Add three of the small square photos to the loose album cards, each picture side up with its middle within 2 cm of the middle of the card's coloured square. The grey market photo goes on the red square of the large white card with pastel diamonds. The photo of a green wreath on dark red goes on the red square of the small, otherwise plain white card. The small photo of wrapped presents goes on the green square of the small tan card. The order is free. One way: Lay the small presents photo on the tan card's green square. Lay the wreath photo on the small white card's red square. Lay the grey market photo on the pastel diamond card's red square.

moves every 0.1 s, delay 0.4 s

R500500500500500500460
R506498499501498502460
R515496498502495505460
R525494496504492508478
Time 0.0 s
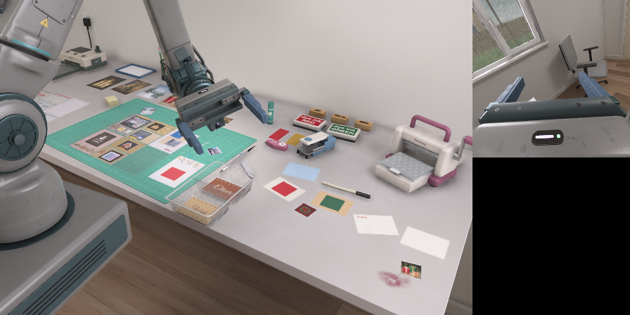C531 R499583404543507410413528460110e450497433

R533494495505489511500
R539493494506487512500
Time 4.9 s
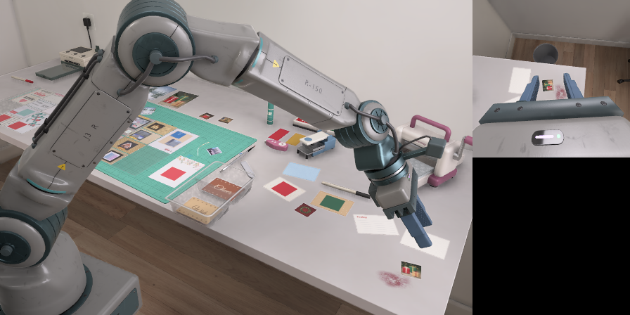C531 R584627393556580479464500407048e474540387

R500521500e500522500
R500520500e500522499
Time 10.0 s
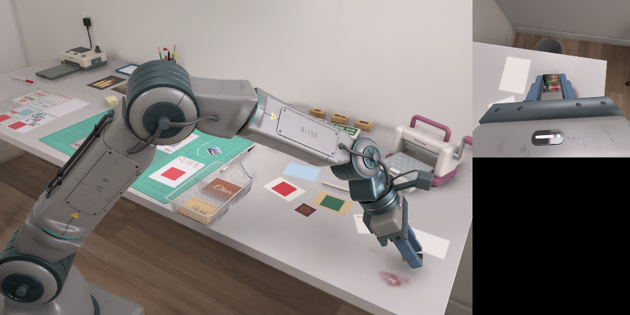C531 R586644398557580481467500405034e474562387

hold
R500500500500500500509
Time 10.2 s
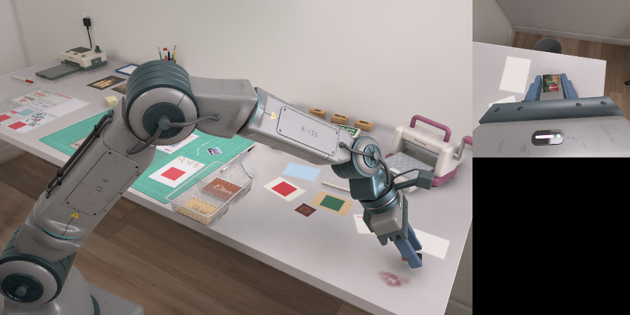C531 R586644398556581481467500405037e474562387

hold
hold
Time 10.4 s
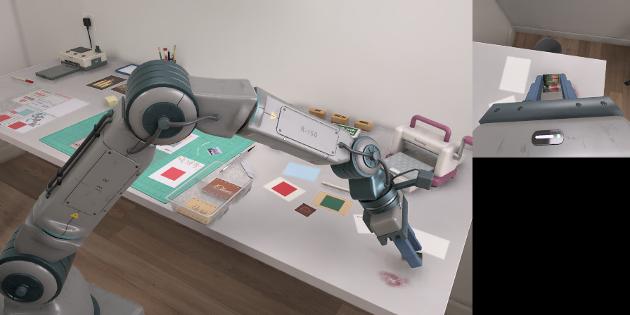C531 R586644398556580481467500405034e474562387

R498497503
R495494508500499500500
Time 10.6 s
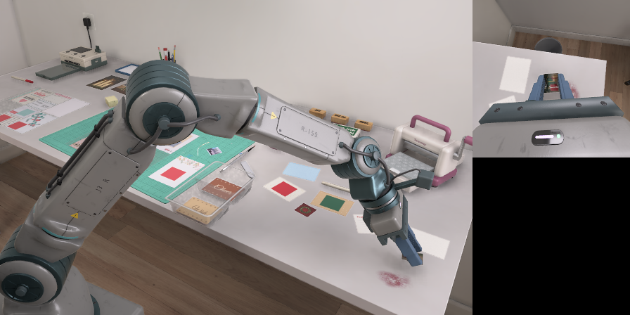C531 R586644398556581481467500405027e474562387

R490493517500497500500
R485495524500496500500
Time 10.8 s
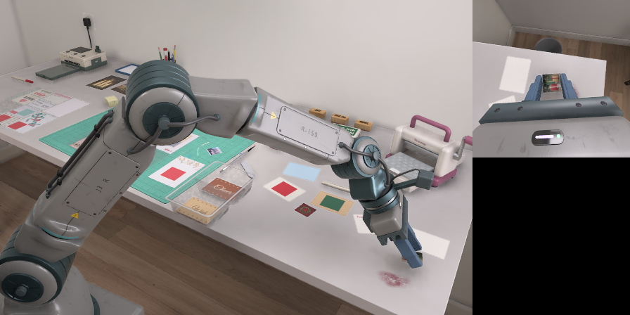C531 R586644398556580481467500405036e474562387

R481496530500496500500
R479497532500496500500
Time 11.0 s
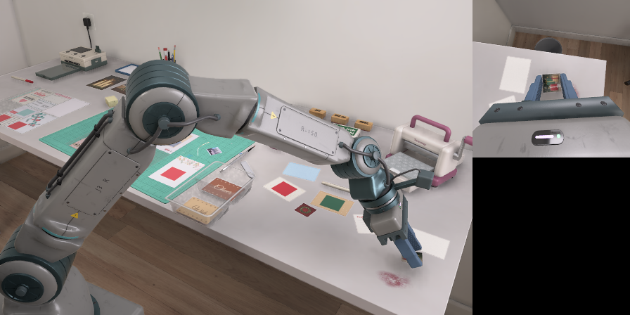C531 R585644398556580481467500405036e474562387

R478499534500496500500
R478500534500496501500
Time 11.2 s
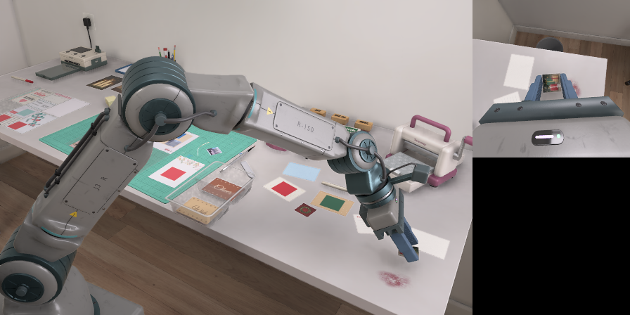C531 R584642401556580482469500405036e472560388

R478500534500496501500
R478501534500495500500
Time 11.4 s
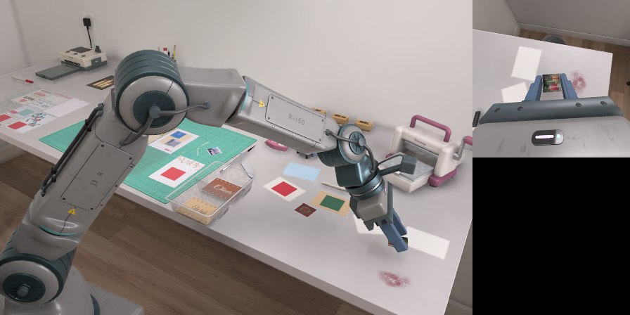C531 R580641407557580483472500404036e470559390

R478502534500495500500
R479502534501496500500
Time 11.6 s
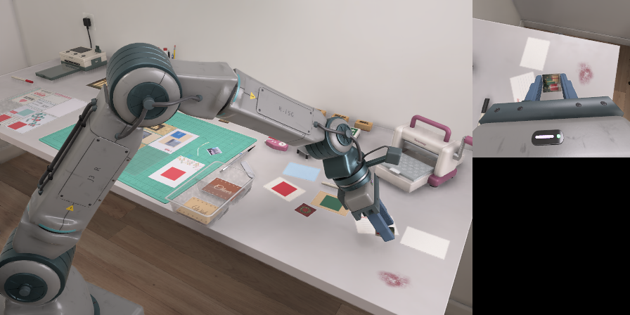C531 R575641414558580485475500403036e467557392

R479502534501496501500
R478503534500495501500
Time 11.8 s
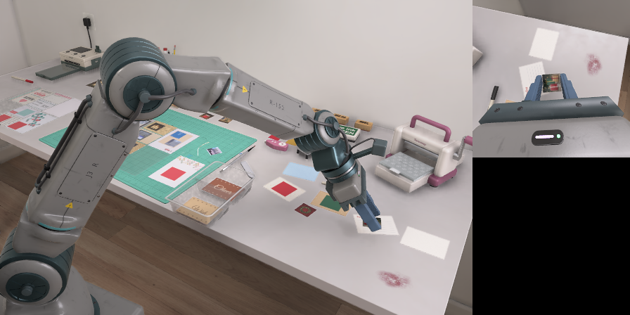C531 R570641421558581487478500403036e464556395

R480503532500495500500
R481504529500496500500
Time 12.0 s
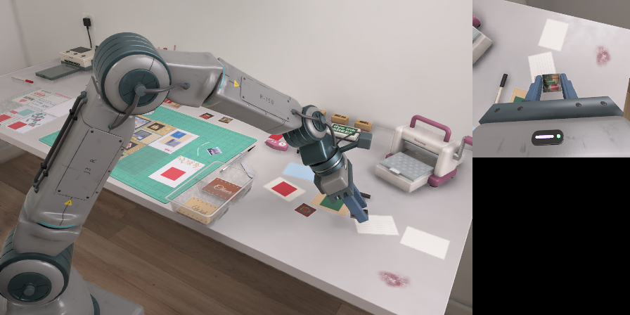C531 R566641428558580489481500402036e462554397

R485504523500497500500
R490504517500497500500
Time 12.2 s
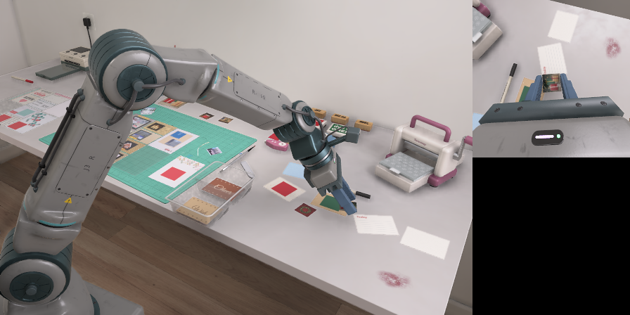C531 R561642435558581491484500401036e460554399

R495502508
R498501503
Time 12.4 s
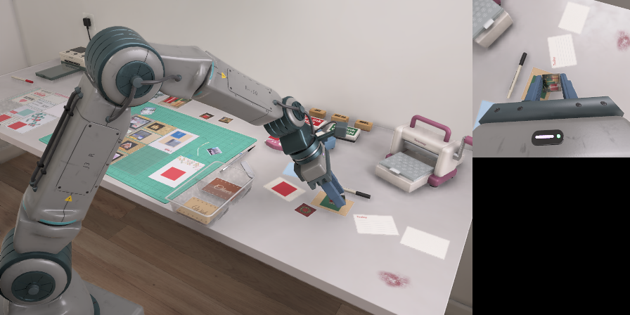C531 R557642442559581493488500401036e459553401

hold
hold
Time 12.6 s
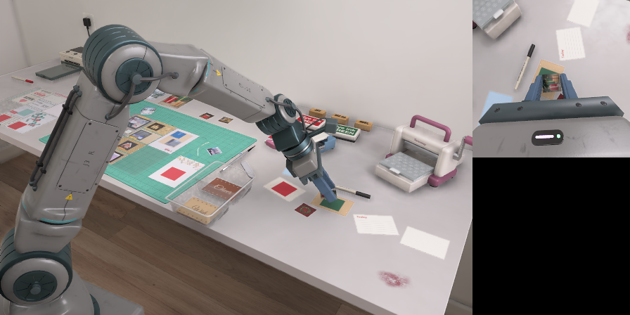C531 R554643447559581494490500401036e458553403

hold
R511508499
